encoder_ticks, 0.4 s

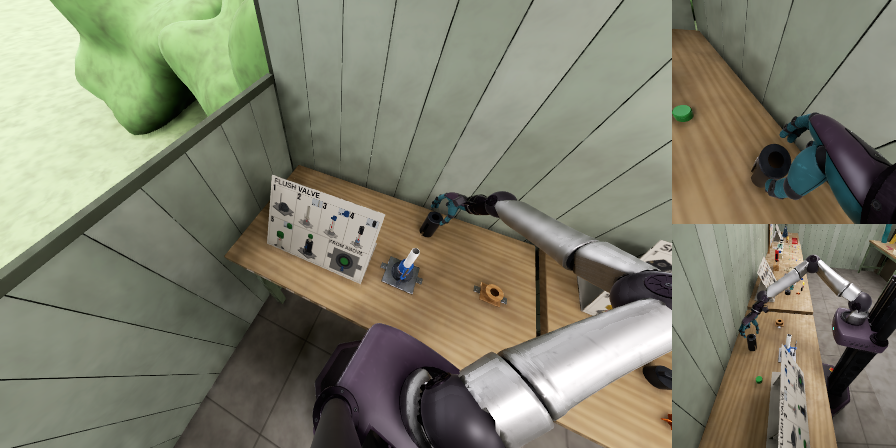R joints 28 72 58 79 -39 28 -13, 642 169 134, -16 20 -97, 77 63 0, 67, tips 15 6 124, 24 87 126, 6 88 125, -10 40 66, -22 39 60. Torso joints 765. Base. Camera 0 194 837, 44 32 -84, 59 -81 0
2368,2872,2708,2949,1602,2367,1903,67,15,6,124,24,87,126,6,88,125,-10,40,66,-22,39,60,765,0,0,2048

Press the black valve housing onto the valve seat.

2361,2912,2694,2944,1575,2339,1903,67,15,6,124,24,88,126,6,88,125,-10,40,66,-21,39,60,764,0,0,2048
